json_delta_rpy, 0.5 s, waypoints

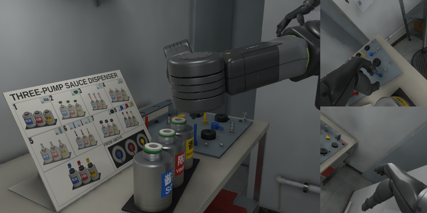R 629 -316 370, 0 0 -100, 83 56 0, 96, tips 15 -12 123, 21 106 124, 4 106 125, -13 107 122, -28 104 102. L 312 354 145, 2 0 -100, -60 80 -1, 25, tips 15 -27 124, 24 -66 125, 6 -66 125, -10 -40 65, -22 -39 59. Base. Camera -482 796 421, 89 -36 -27, -37 -93 0

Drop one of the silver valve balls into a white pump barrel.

{"right": {"position": {"x": 1.4, "y": -0.6, "z": -1.0}, "thumb": {"thumb_x": 0.0, "thumb_y": 0.1, "thumb_z": 0.0}}, "left": {"position": {"x": 33.8, "y": -60.0, "z": -64.2}, "rotation": {"roll": 0.1, "pitch": 1.1, "yaw": -30.3}, "grip": 0.27, "thumb": {"thumb_x": 0.0, "thumb_y": 1.0, "thumb_z": 1.0}, "index": {"index_x": 0.0, "index_y": -2.0, "index_z": 1.0}, "middle": {"middle_x": 0.0, "middle_y": -1.0, "middle_z": 1.0}, "ring": {"ring_x": 0.0, "ring_y": 0.0, "ring_z": 1.0}, "little": {"little_x": 0.9, "little_y": 0.0, "little_z": 1.1}}}
